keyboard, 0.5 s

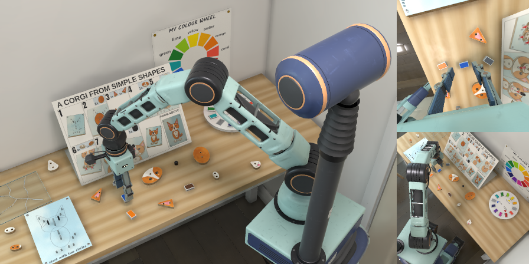R -267 1254 1027, -1 100 -1, -55 0 84, 54. Base. Camera 1314, -2 70 71, 100 2 0

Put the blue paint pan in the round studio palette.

> a1 f15 w2 x12
